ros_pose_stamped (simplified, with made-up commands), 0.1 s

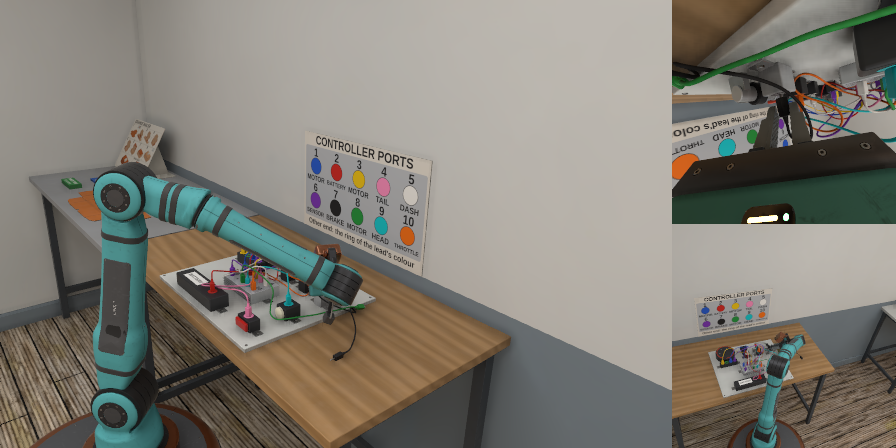R 513 -309 75, 51 73 -45, -82 57 0, 17. Base. Camera -463 -1189 725, 72 61 -33, 66 -75 3
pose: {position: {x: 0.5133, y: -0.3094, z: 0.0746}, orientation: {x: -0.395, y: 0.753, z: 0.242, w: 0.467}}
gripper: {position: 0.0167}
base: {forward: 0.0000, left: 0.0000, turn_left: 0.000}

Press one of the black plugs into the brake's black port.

pose: {position: {x: 0.5133, y: -0.3097, z: 0.0634}, orientation: {x: -0.395, y: 0.756, z: 0.241, w: 0.463}}
gripper: {position: 0.0000}
base: {forward: -0.0001, left: -0.0001, turn_left: 0.000}
